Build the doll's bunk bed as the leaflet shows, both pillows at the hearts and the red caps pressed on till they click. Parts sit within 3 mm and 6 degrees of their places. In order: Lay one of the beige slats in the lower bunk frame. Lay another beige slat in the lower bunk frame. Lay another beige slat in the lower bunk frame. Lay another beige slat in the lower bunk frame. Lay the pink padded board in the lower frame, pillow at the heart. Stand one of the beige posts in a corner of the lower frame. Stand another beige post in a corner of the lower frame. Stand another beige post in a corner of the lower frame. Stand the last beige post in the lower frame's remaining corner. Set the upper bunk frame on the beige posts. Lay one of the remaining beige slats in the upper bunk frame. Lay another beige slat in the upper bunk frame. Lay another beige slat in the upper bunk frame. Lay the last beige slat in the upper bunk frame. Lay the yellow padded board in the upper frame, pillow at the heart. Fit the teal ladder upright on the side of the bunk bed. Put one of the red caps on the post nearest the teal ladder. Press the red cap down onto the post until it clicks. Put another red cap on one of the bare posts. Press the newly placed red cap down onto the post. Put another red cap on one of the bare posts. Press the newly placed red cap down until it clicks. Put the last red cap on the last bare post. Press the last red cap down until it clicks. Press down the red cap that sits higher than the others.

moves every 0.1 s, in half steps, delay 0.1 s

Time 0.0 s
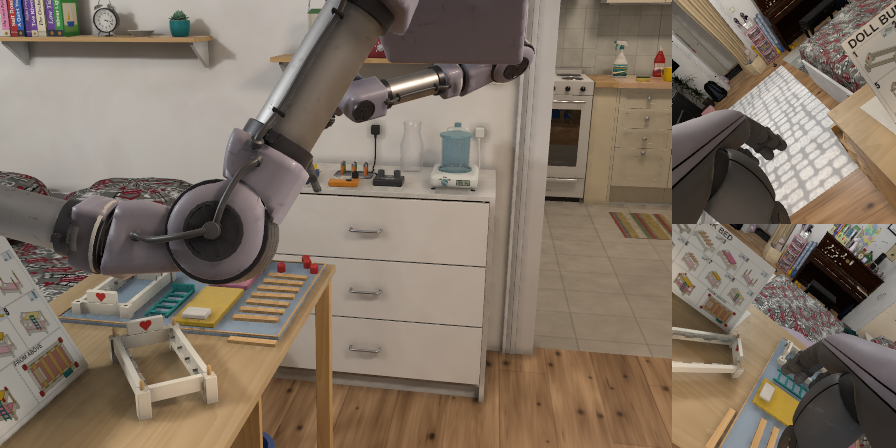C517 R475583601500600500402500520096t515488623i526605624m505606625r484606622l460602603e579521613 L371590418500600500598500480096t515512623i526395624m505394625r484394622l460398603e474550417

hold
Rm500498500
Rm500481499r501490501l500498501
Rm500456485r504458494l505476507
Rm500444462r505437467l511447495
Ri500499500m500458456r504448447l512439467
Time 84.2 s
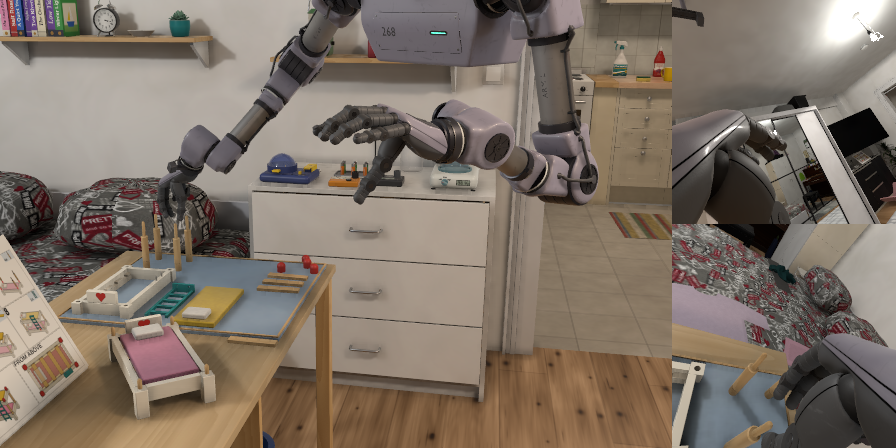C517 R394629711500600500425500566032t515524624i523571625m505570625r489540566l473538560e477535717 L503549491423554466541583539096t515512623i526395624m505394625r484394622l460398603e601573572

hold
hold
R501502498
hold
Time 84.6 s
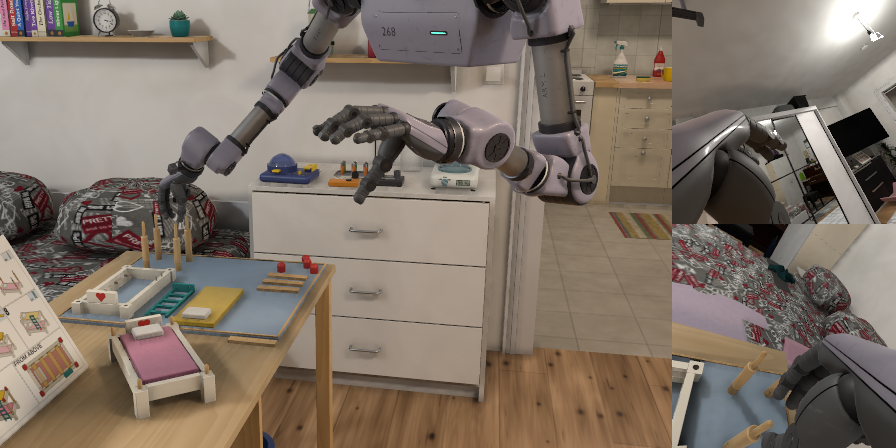C517 R393629711499600500424499566032t515524624i523571625m505570625r489540566l473538560e478535717 L503549491423554466541583539096t515512623i526395624m505394625r484394622l460398603e601573572

R500514500
R500536500499502497500
R501556498
R499564497
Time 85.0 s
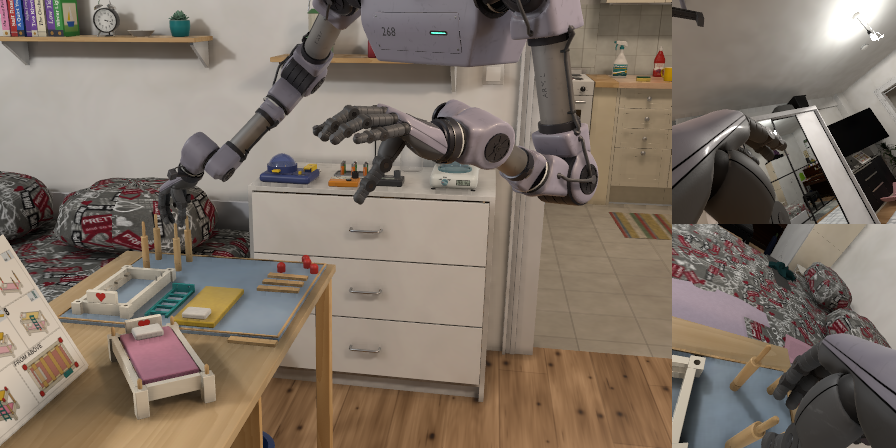C517 R394634711501600500425501566032t515524624i523571625m505570625r489540566l473538560e479539714 L503549491423554466541583539096t515512623i526395624m505394625r484394622l460398603e601573572

R501560498
R501552498
R500534500
R500518500
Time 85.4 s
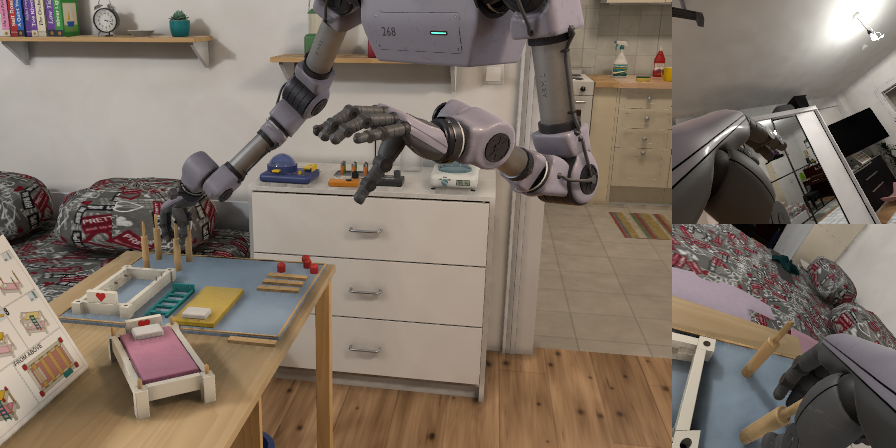C517 R394646711501600500425501566032t515524624i523571625m505570625r489540566l473538560e480551703 L503549491423554466541583539096t515512623i526395624m505394625r484394622l460398603e601573572

hold
hold
hold
Rt500504500i500496500m500496500
Rt500506500i500495500m500495500
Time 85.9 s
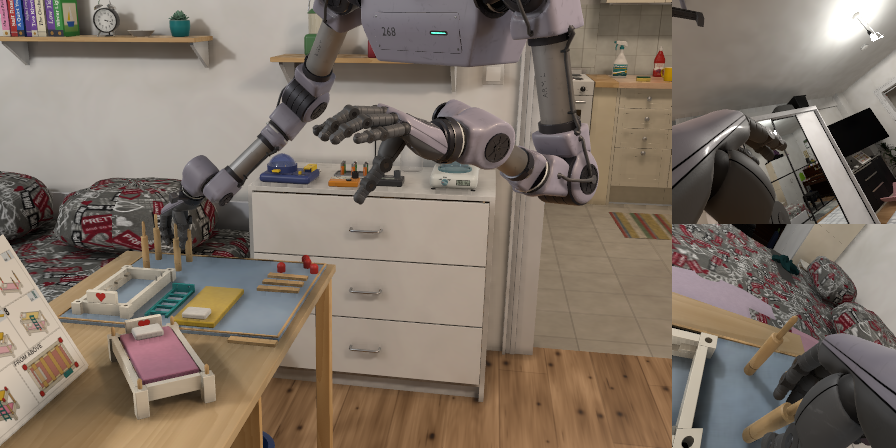C517 R394647711501600500425500566031t515524624i523570625m505570625r489540566l473538560e480553701 L503549491423554466541583539096t515512623i526395624m505394625r484394622l460398603e601573572

Ri500495500m500495500
Rt500505500i500495500m500495500
Rt500504500i500495500m500495500
Rt500504500i500495500m500495500
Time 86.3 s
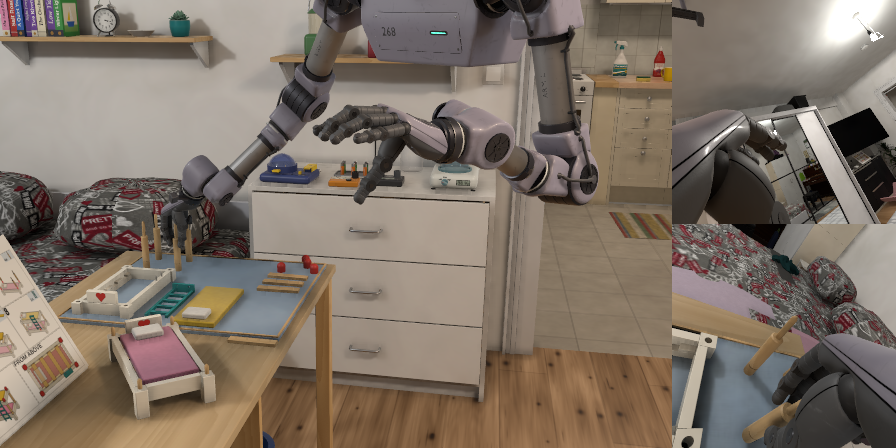C517 R394647711501600500425500566017t515531624i522563625m505563625r489540566l473538560e480553701 L503549491423554466541583539096t515512623i526395624m505394625r484394622l460398603e601573572

Rt500504500i499495500m500495500
Rt500504500i499495500m500495500
Rt500499500i499494500m500500499
R500500500t501507498i500497499m500497498
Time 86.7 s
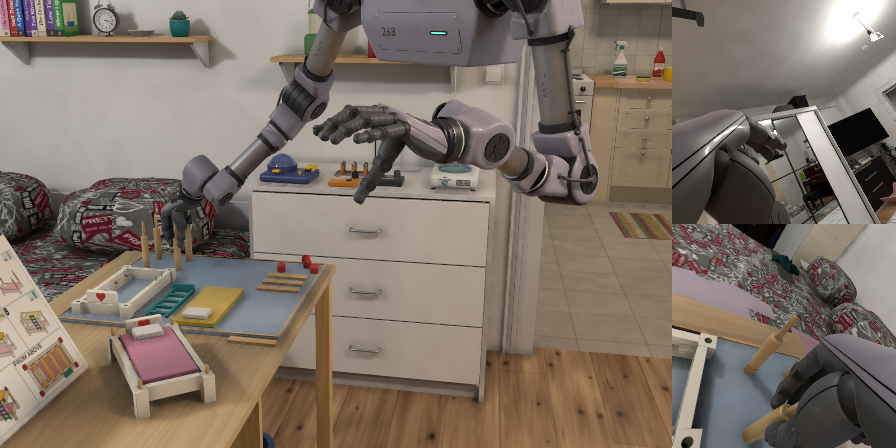C517 R394647711501600500425500566012t515532625i522559626m505559626r489540566l473538560e480553701 L503549491423554466541583539096t515512623i526395624m505394625r484394622l460398603e601573572

Rt502514495i500495497m500495497r500500497l500500497
Rt502515495
Rt501513496r500500497
Ri500494498m500494498r500500497l500500498
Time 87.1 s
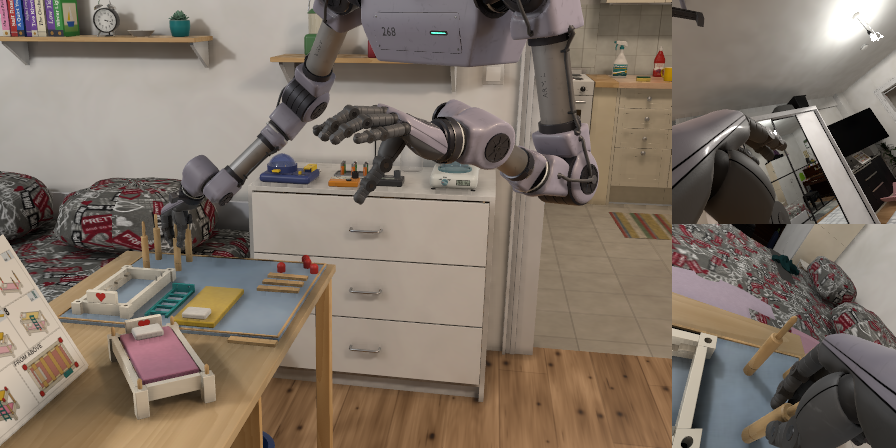C517 R394647711501600500425500566010t515534624i522559625m505560625r489540563l473538557e480553701 L503549491423554466541583539096t515512623i526395624m505394625r484394622l460398603e601573572

Rm500493498l500500498
Rr500500497l500500498
hold
R500492500t501513496i499493498m500493497r500501497l500501498
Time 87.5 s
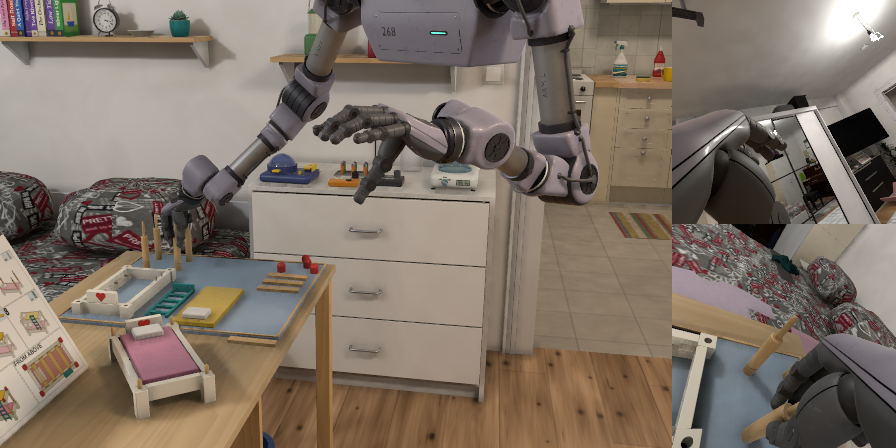C517 R394647711501600500425500566010t515534624i522559625m505559625r489540560l473538555e480553701 L503549491423554466541583539096t515512623i526395624m505394625r484394622l460398603e601573572

R500476500l500501498
R501462488500496500500t501514496r500501497l500501498
R503454463498488499500r500501498l500501498
R507454435498478499500m500492497
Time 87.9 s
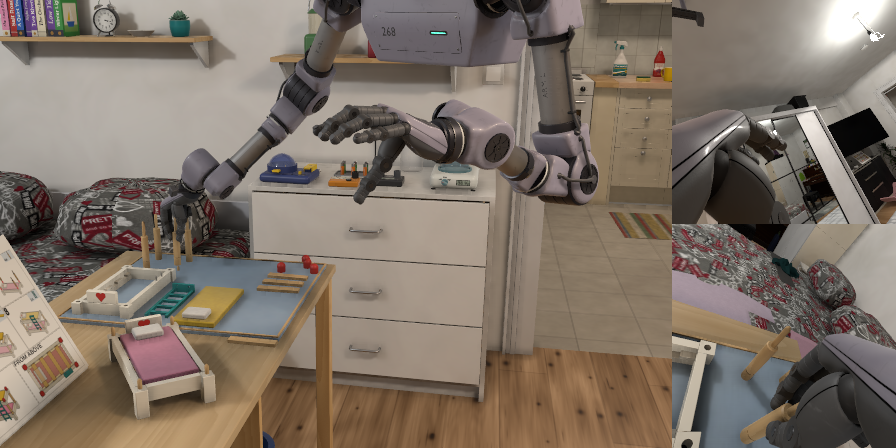C517 R394640708501600500423500564010t515534624i521559625m505559625r488542557l473539552e481548707 L503549491423554466541583539096t515512623i526395624m505394625r484394622l460398603e601573572

R510454413500470500500t502516494i499492497r500501499
R512458402500466500500t502517494m500491496l500501499
R512458395498464499500
R512460392498464499500
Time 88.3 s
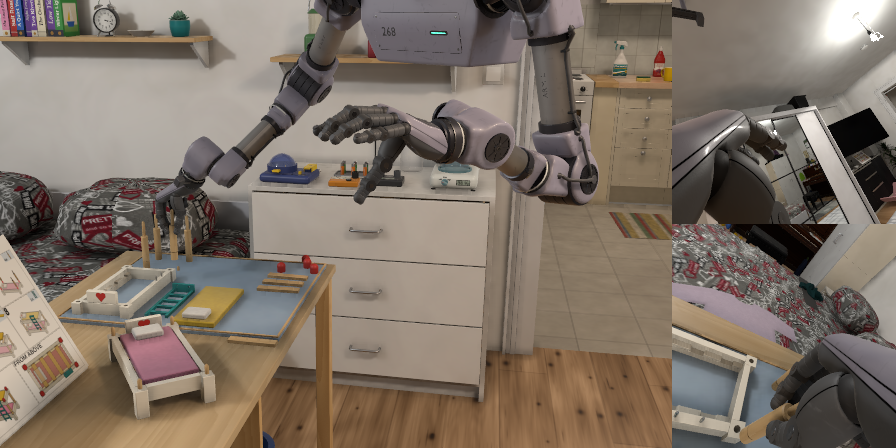C517 R396632691500600500412500547010t515534624i521559625m505559625r488543556l472540551e483544711 L503549491423554466541583539096t515512623i526395624m505394625r484394622l460398603e601573572

R512464395500464500500
R512468392498464499500
R513472391498464499500
R511478390498464499500
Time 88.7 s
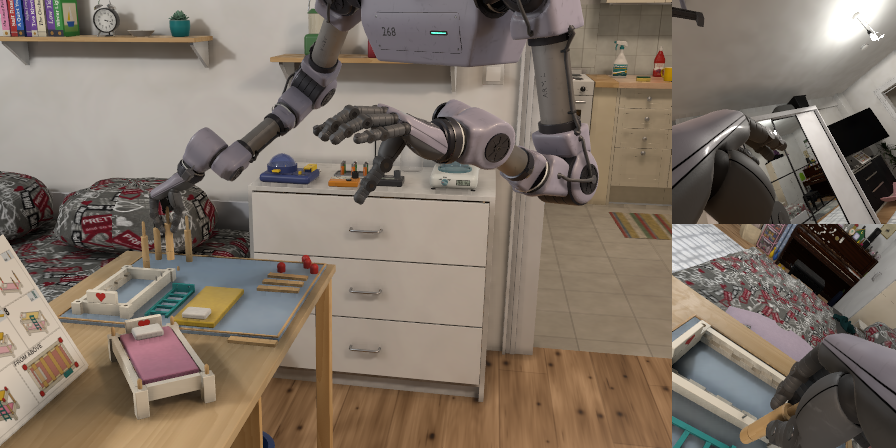C517 R399624666501600500402501520010t515534624i521559625m505559625r488543556l472540551e486548708 L503549491423554466541583539096t515512623i526395624m505394625r484394622l460398603e601573572

R513484391500462500500
R512490388500462500500
R512494388500462500500
R512498388497462501500
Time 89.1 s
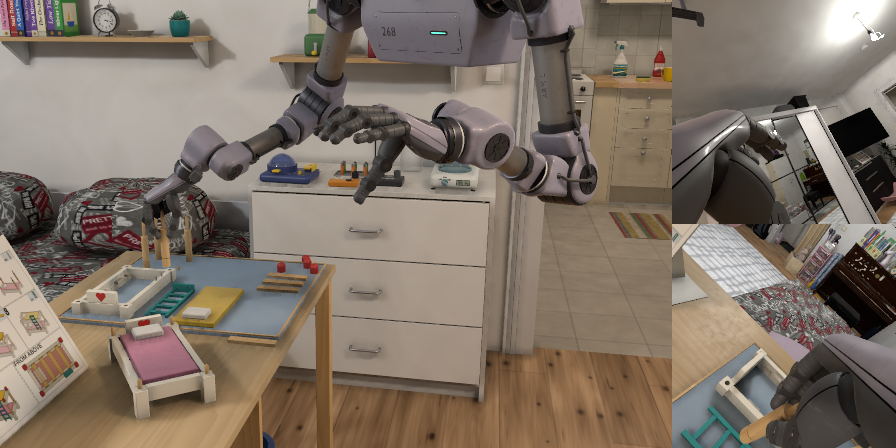C517 R402622644501600501400501493010t515534624i521559625m505559625r488543556l472540551e490560695 L503549491423554466541583539096t515512623i526395624m505394625r484394622l460398603e601573572

R512498388497462501500
R513500391500462500500
R512500388500462500500
R512500388500462500500
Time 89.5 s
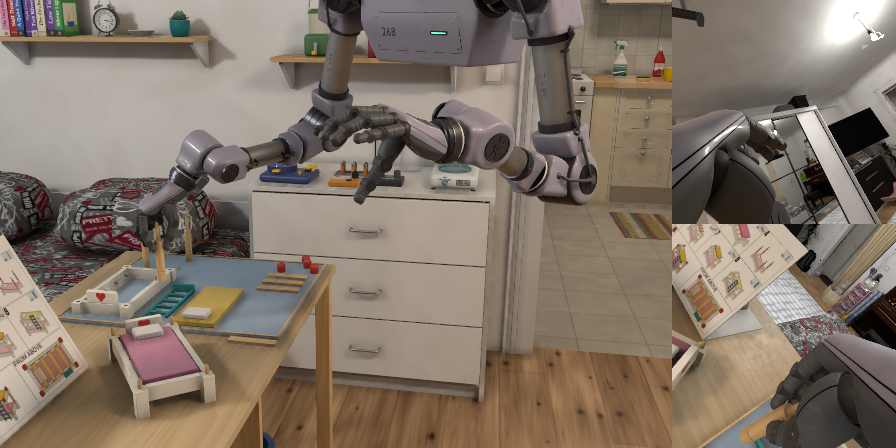C517 R405621623500600501405500470010t515534624i521559625m505559625r488543556l472540551e493568682 L503549491423554466540583539096t515512623i526395624m505394625r484394622l460398603e601573572

R514500389498462499500
R513500391498462499500
R512500388500462500500
R513502391500462500500
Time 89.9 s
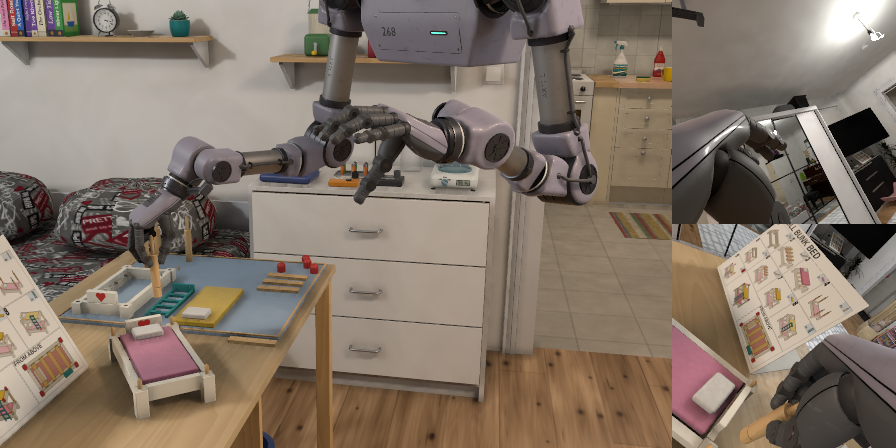C517 R408622598500600501418501443010t515534624i521559625m505559625r488543556l472540551e494574657 L503549491423554466540583539096t515512623i526395624m505394625r484394622l460398603e601573572

R514504389500462500500
R512506395500464500500
R512506392500464500500t501516495
R511508397498464499500
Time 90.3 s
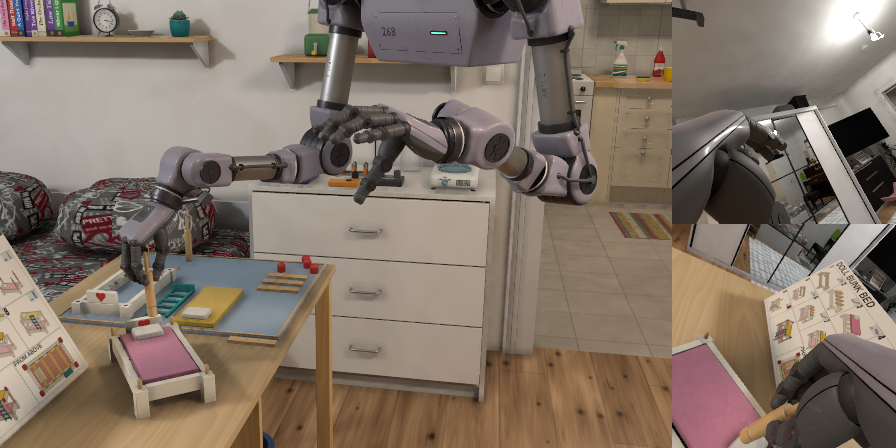C517 R411623575500600501436501423010t515534624i521559625m505559625r488543556l472540551e492573638 L503549491423554466540583539096t515512623i526395624m505394625r484394622l460398603e601573572

R511512397498466499500
R511514397500466500500
R513514398499466502500
R512514402499466502500
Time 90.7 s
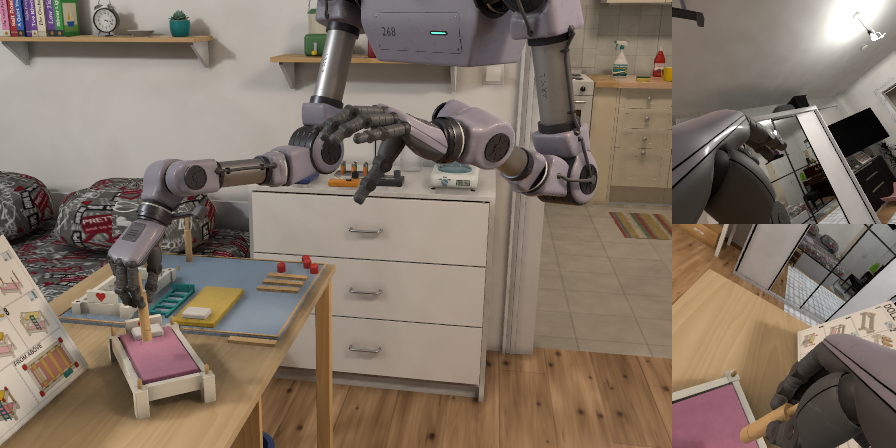C517 R414626554500600501457501409010t515534624i521558625m505559625r488543556l472540551e487569622 L503549491423554466540583539096t515512623i526395624m505394625r484394622l460398603e601573572

R511516404500468500500
R509512415500472500500
R508510431498476499500
R506506458498484499500
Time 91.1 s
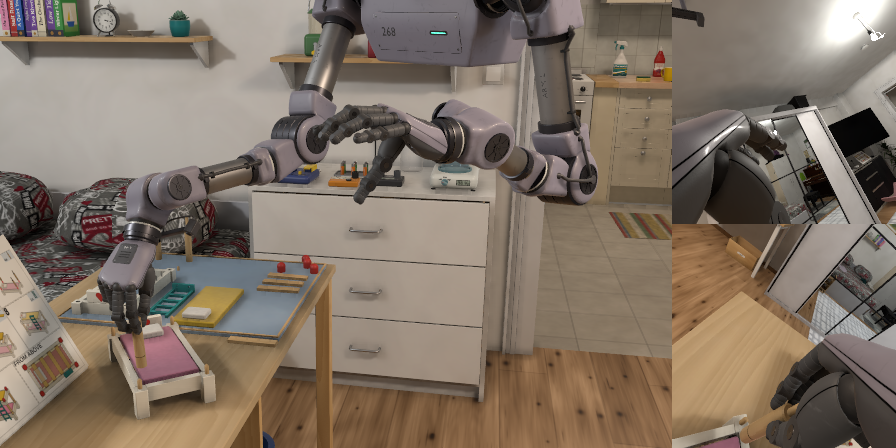C517 R416628536500600501477501403010t515534624i521558625m505559625r488543556l472540551e480560608 L503549491423554466540583539096t515512623i526395624m505394625r484394622l460398603e601573572

R502504482
hold
R500500500
hold
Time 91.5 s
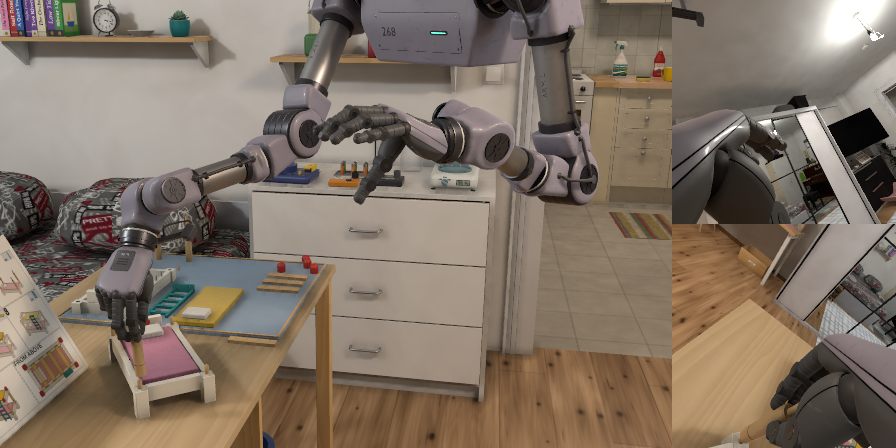C517 R416629533500600500480501402010t515534624i521558625m505559625r488543556l472540551e478559606 L503549491423554466541583539096t515512623i526395624m505394625r484394622l460398603e601573572

hold
R502504501499500504500
R502510501499500509500
R502514501499500509500
R502514501
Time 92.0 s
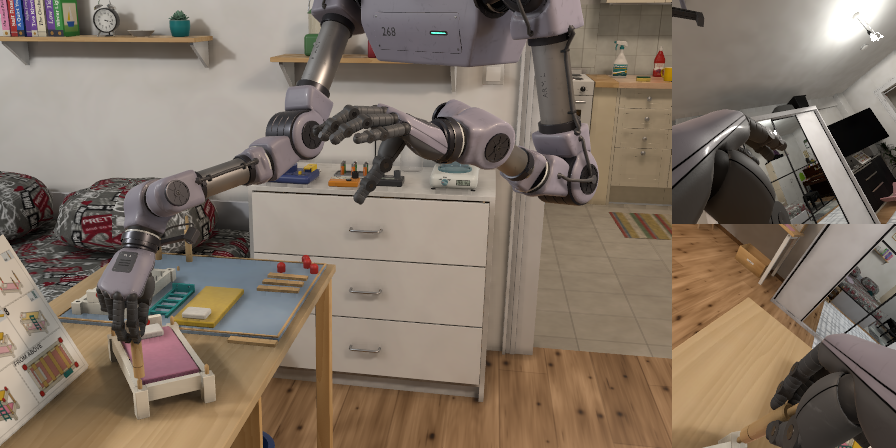C517 R416631534496600500480499402010t515534624i521558625m505559625r488543556l472540551e480560607 L503549491423554466541583539096t515512623i526395624m505394625r484394622l460398603e601573572

R500514500
R500518500
R500520500
R500520500
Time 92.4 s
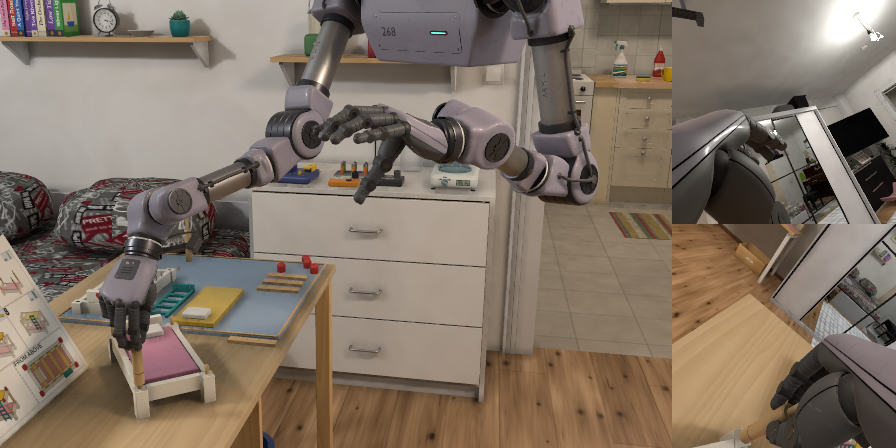C517 R416634534495600500480499402010t515534624i521558625m505559625r488543556l472540551e479559607 L503549491423554466541583539096t515512623i526395624m505394625r484394622l460398603e601573572

R500512500
hold
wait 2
Rt500509498i500496499m500495498
Rt500501500i500499500m500499500
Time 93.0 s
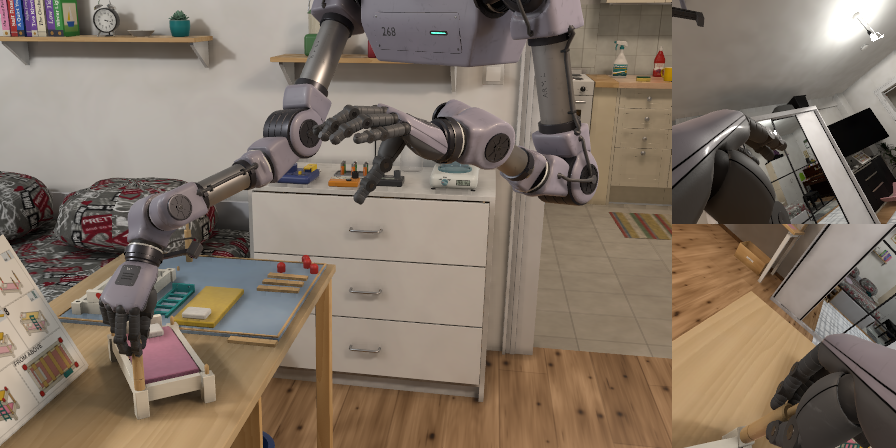C517 R416636534495600500480499402010t515534624i521558625m505559625r488543556l472540551e478559606 L503549491423554466541583539096t515512623i526395624m505394625r484394622l460398603e601573572

Rt500499500i500501500m500501500
R500502500
Rt500500499i500501500m500501500
Rt500499500i500502500m500501500
